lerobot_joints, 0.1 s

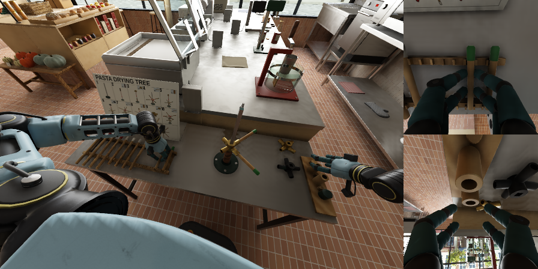R joints 97 76 -123 106 65 -22 -65, 555 -334 869, 65 23 -72, -34 94 0, 45, tips 18 -31 131, 19 31 131, -19 30 131, -19 -30 131. L joints 59 83 -84 124 -108 71 -38, 353 329 811, 0 0 -100, 15 -99 0, 8, tips 19 12 132, 19 -13 132, -19 -13 132, -19 12 132. Torso joints 678. Base. Camera 123 28 1373, 58 24 -78, 37 -93 0
{"right_j1.pos": 96.8, "right_j2.pos": 76.5, "right_j3.pos": -122.6, "right_j4.pos": 105.6, "right_j5.pos": 64.9, "right_j6.pos": -22.1, "right_j7.pos": -64.6, "right_grip.pos": 41, "right_thumb_x.pos": 18.3, "right_thumb_y.pos": -30.8, "right_thumb_z.pos": 131.2, "right_index_x.pos": 18.6, "right_index_y.pos": 30.8, "right_index_z.pos": 130.9, "right_middle_x.pos": -18.6, "right_middle_y.pos": 30.4, "right_middle_z.pos": 130.8, "right_ring_x.pos": -18.6, "right_ring_y.pos": -30.0, "right_ring_z.pos": 131.0, "left_j1.pos": 58.9, "left_j2.pos": 83.0, "left_j3.pos": -84.1, "left_j4.pos": 123.6, "left_j5.pos": -107.8, "left_j6.pos": 71.5, "left_j7.pos": -38.1, "left_grip.pos": 8, "left_thumb_x.pos": 18.7, "left_thumb_y.pos": 12.0, "left_thumb_z.pos": 132.5, "left_index_x.pos": 18.6, "left_index_y.pos": -12.7, "left_index_z.pos": 132.2, "left_middle_x.pos": -18.6, "left_middle_y.pos": -12.8, "left_middle_z.pos": 131.9, "left_ring_x.pos": -18.6, "left_ring_y.pos": 12.3, "left_ring_z.pos": 131.7, "t1.pos": 678.0, "forward.pos": 0.0, "left.pos": 0.0, "turn_left.pos": 0.0}

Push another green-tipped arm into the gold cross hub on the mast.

{"right_j1.pos": 96.8, "right_j2.pos": 76.5, "right_j3.pos": -122.6, "right_j4.pos": 105.6, "right_j5.pos": 64.9, "right_j6.pos": -22.1, "right_j7.pos": -64.6, "right_grip.pos": 40, "right_thumb_x.pos": 18.3, "right_thumb_y.pos": -31.1, "right_thumb_z.pos": 130.8, "right_index_x.pos": 18.6, "right_index_y.pos": 30.9, "right_index_z.pos": 131.3, "right_middle_x.pos": -18.6, "right_middle_y.pos": 30.6, "right_middle_z.pos": 130.8, "right_ring_x.pos": -18.6, "right_ring_y.pos": -30.0, "right_ring_z.pos": 130.7, "left_j1.pos": 58.8, "left_j2.pos": 83.0, "left_j3.pos": -84.2, "left_j4.pos": 123.5, "left_j5.pos": -107.9, "left_j6.pos": 71.4, "left_j7.pos": -38.1, "left_grip.pos": 0, "left_thumb_x.pos": 18.7, "left_thumb_y.pos": -3.0, "left_thumb_z.pos": 125.5, "left_index_x.pos": 18.6, "left_index_y.pos": 7.4, "left_index_z.pos": 122.1, "left_middle_x.pos": -18.6, "left_middle_y.pos": 7.2, "left_middle_z.pos": 121.8, "left_ring_x.pos": -18.6, "left_ring_y.pos": -5.7, "left_ring_z.pos": 122.6, "t1.pos": 678.0, "forward.pos": 0.1, "left.pos": 0.1, "turn_left.pos": 0.0}
